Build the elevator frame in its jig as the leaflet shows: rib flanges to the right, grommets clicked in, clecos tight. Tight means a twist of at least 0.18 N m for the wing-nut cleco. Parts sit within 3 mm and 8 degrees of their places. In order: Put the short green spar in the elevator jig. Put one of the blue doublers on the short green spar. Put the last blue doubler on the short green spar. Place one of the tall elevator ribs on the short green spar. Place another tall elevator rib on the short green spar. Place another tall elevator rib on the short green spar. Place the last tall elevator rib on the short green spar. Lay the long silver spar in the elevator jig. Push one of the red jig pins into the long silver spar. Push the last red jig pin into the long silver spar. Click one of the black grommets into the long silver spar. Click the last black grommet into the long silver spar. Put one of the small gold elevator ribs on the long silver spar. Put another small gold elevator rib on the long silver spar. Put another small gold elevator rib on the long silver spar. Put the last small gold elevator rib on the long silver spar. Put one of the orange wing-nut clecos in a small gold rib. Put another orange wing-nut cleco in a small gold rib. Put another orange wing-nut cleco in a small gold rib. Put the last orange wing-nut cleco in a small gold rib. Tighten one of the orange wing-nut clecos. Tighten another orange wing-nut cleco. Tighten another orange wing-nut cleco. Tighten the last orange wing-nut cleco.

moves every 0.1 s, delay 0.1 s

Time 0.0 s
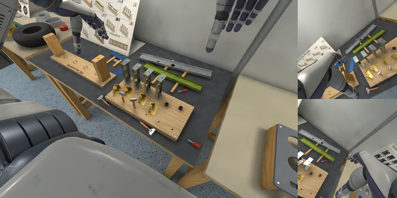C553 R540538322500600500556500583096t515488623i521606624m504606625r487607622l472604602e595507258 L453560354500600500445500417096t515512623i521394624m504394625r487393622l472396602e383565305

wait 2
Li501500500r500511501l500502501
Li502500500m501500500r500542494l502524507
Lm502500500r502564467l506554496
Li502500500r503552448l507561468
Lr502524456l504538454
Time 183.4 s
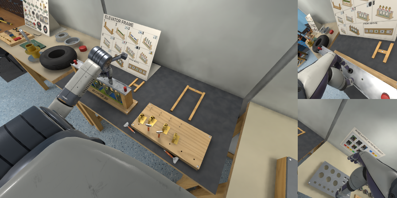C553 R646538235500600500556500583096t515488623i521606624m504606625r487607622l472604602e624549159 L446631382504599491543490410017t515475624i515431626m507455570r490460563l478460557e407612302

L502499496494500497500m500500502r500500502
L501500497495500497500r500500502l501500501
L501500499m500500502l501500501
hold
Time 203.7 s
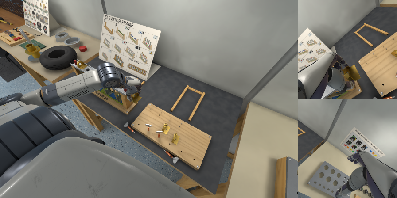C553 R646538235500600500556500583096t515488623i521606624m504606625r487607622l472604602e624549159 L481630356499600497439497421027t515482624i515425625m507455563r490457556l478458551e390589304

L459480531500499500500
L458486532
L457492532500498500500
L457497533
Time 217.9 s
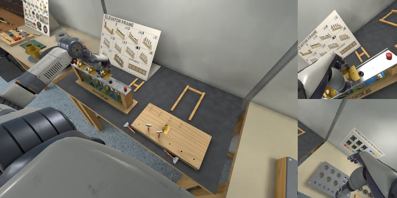C553 R646538235500600500556500583096t515488623i521606624m504606625r487607622l472604602e624549159 L438624390501600499445499416027t515482624i515425625m507455563r490458556l478458551e387588299

L488508507
hold
hold
Lt502488499r500499499
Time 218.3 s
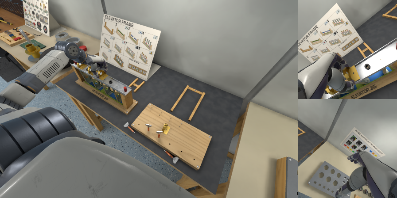C553 R646538235500600500556500583096t515488623i521606624m504606625r487607622l472604602e624549159 L432628394501600499445499416027t515482624i515425625m507455563r490458556l478458551e387587299

L500500500499501501500
L501500500496501502500
L502500501493500503500
L502502501492500504500
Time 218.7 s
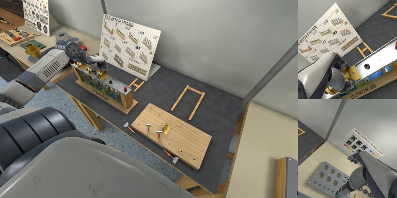C553 R646538235500600500556500583096t515488623i521606624m504606625r487607622l472604602e624549159 L432628394499600497444497417027t516482625i515425625m507455563r490457556l478458551e387586301

L501503502494500503500
L501503502
L501503502501500499500
L501502500503500498500
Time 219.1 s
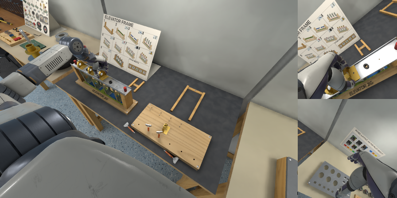C553 R646538235500600500556500583096t515488623i521606624m504606625r487607622l472604602e624549159 L432629394495599488445487418027t516482625i515425625m507455563r490457556l478458551e387581306

L500502499504500497500
L499501499505500497500
L499502499504500497500
L499503499503500498500
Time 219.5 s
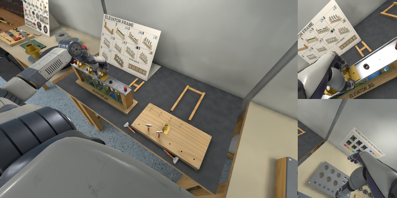C553 R646538235500600500556500583096t515488623i521606624m504606625r487607622l472604602e624549159 L433630394499600493444494417027t516483625i515426625m507455563r490457556l478458551e387585303

L499505499
L500506499501499499500
L499506499
L499504499501500500500
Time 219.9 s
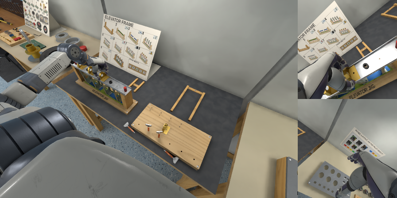C553 R646538235500600500556500583096t515488623i521606624m504606625r487607622l472604602e624549159 L432632394501600496445498417027t516483625i515426625m507455563r490457556l478458551e387588300

hold
L500500500499500500500
hold
Lt500487498
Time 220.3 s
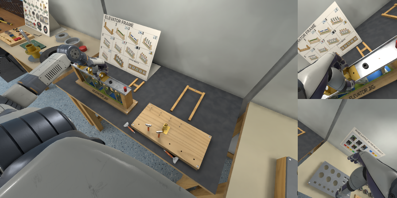C553 R646538235500600500556500583096t515488623i521606624m504606625r487607622l472604602e624549159 L432632394502600497445499417027t516483625i515426625m507455563r490457556l478458551e387588300

hold
hold
hold
Lt500493499i500507499
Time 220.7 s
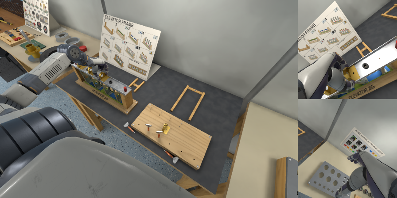C553 R646538235500600500556500583096t515488623i521606624m504606625r487607622l472604602e624549159 L432632394502600497445498417027t515482625i515426625m507455563r490457556l478458551e387588300

L500501501500500501500t500499500i500501500
Lt500502500i500498500
Lt500503500i500496500
Lt500505500i500494500m500500502r500501501l500501501
L500500500i500495500m500501506r500503503
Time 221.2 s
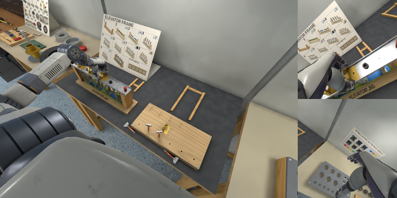C553 R646538235500600500556500583096t515488623i521606624m504606625r487607622l472604602e624549159 L432632394501600497445498417030t515485625i515423625m507455563r490457556l478458551e387588300

Lt500502500r500502506l500502505
Lm500500506r500501504l500501504
Lt500499500i500501500m499500506r500500503l501502504
Li500501500r500499504l501501504
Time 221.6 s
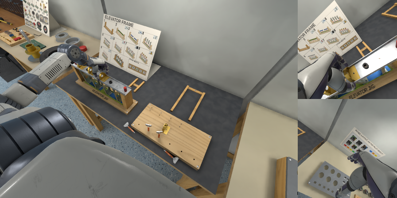C553 R646538235500600500556500583096t515488623i521606624m504606625r487607622l472604602e624549159 L432632394501600497445498417036t515488625i515419625m507456569r490460561l478460555e387588300

Ll501500504
Lm500500501r500499503
Lr500500502
L500496500
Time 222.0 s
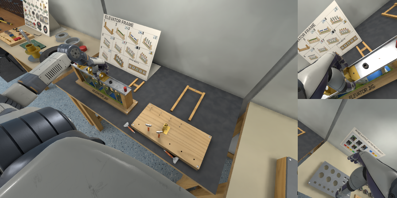C553 R646538235500600500556500583096t515488623i521606624m504606625r487607622l472604602e624549159 L432632394501600497445498417034t515488625i515419625m506456574r490459565l479461559e387588300

L502485499r500501501
L509478495499500499500
L523479487498500497500
L536484480497499496500t500501500i500498500
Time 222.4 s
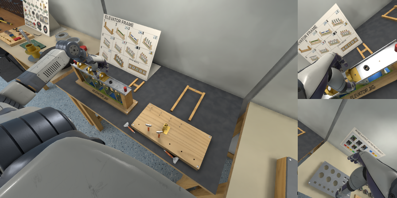C553 R646538235500600500556500583096t515488623i521606624m504606625r487607622l472604602e624549159 L434627393502600497445498417034t515487625i515419625m506457574r490460566l479461560e387587300

L543488476497499495500
L543493474496499495500
L543498472495499493500e501502500
L543503472495499492500
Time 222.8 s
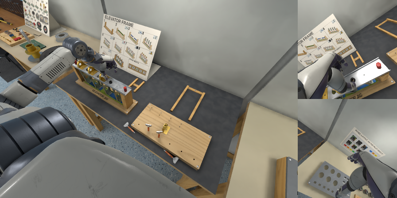C553 R646538235500600500556500583096t515488623i521606624m504606625r487607622l472604602e624549159 L451622383508599492446498416036t515488625i515418625m506457574r490460566l479461560e387587300

L541509471495499492500
L540513471494498492500
L539517470495498492500
L539519470496499493500
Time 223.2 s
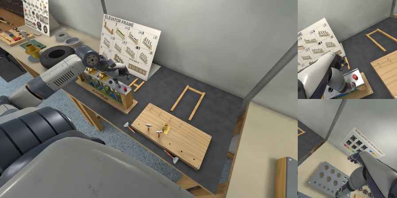C553 R646538235500600500556500583096t515488623i521606624m504606625r487607622l472604602e624549159 L469625370519597485448497415036t515488625i515418625m506457574r490460566l479461560e389590300

L537520469497500495500
L537520470498500496500
L537521469498499497500
L537521469498499497500
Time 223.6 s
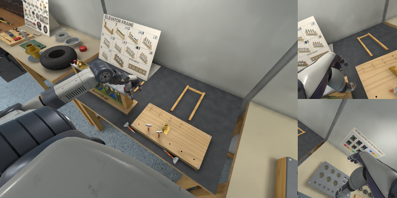C553 R646538235500600500556500583096t515488623i521606624m504606625r487607622l472604602e624549159 L486633357527594481448497415036t515488625i515418625m506457574r490460566l479461560e393599298

L536522469498500497500
L536522469499500498500
L536522469499500498500
L536522469499500498500
